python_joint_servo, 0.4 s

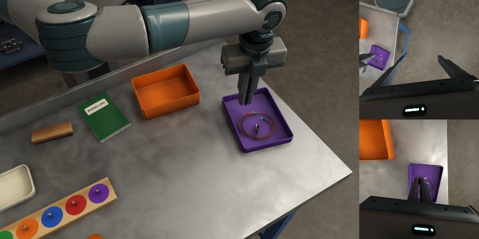R joints 105 16 -103 78 -74 84 -79, 683 -51 66, 1 0 -100, 66 75 0, 7. L joints 125 28 -113 64 -61 99 -148, 698 265 267, 0 0 -100, 0 100 0, 128. Torso joints 591. Base. Camera 893 -531 686, -39 43 -81, 78 62 -5
right.servo_j([1.837, 0.274, -1.801, 1.355, -1.297, 1.474, -1.380])
right.gripper.move(0.007)
left.servo_j([2.181, 0.493, -1.968, 1.124, -1.060, 1.727, -2.578])
left.gripper.move(0.128)
torso.move(0.591)
base.move(0.000, 0.000, 0.000)

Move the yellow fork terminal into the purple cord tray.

right.servo_j([1.840, 0.269, -1.801, 1.368, -1.291, 1.470, -1.365])
right.gripper.move(0.000)
